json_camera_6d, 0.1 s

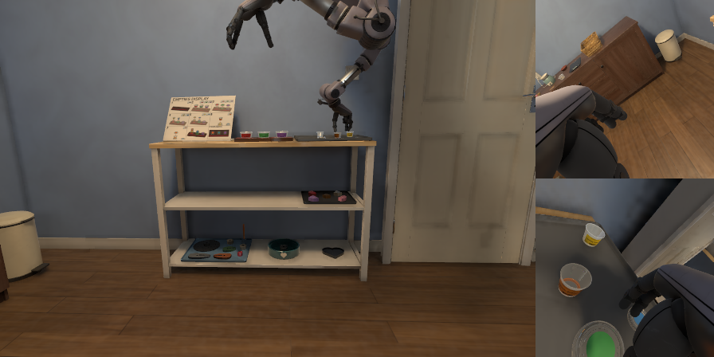R 401 -268 1539, 4 98 20, 89 -13 43, 66, tips 15 6 124, 24 87 125, 5 88 125, -11 40 66, -27 37 60. L -50 -408 859, 2 98 20, 100 -1 -3, 96, tips 15 12 123, 26 -105 124, 5 -106 125, -16 -106 122, -40 -102 103. Base. Camera 913, -2 -98 -20
{"right": {"position": [0.401, -0.268, 1.539], "rotation": [-0.451, -0.161, 0.878, 0.892, -0.127, 0.435], "gripper": 0.066, "thumb": [0.015, 0.006, 0.124], "index": [0.024, 0.087, 0.125], "middle": [0.005, 0.088, 0.125], "ring": [-0.011, 0.040, 0.066], "little": [-0.027, 0.037, 0.060]}, "left": {"position": [-0.050, -0.408, 0.859], "rotation": [0.022, -0.201, 0.979, 1.000, -0.012, -0.025], "gripper": 0.096, "thumb": [0.015, 0.012, 0.123], "index": [0.026, -0.105, 0.124], "middle": [0.005, -0.106, 0.125], "ring": [-0.016, -0.106, 0.122], "little": [-0.040, -0.102, 0.103]}, "base": [0.000, 0.000, 0.000]}

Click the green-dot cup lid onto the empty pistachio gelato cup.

{"right": {"position": [0.400, -0.265, 1.540], "rotation": [-0.452, -0.160, 0.878, 0.891, -0.128, 0.435], "gripper": 0.061, "thumb": [0.015, 0.010, 0.124], "index": [0.024, 0.085, 0.125], "middle": [0.005, 0.086, 0.125], "ring": [-0.012, 0.041, 0.065], "little": [-0.027, 0.038, 0.059]}, "left": {"position": [-0.050, -0.408, 0.859], "rotation": [0.023, -0.201, 0.979, 1.000, -0.013, -0.026], "gripper": 0.096, "thumb": [0.015, 0.012, 0.123], "index": [0.026, -0.105, 0.124], "middle": [0.005, -0.106, 0.125], "ring": [-0.016, -0.106, 0.122], "little": [-0.040, -0.102, 0.103]}, "base": [0.000, 0.000, 0.000]}
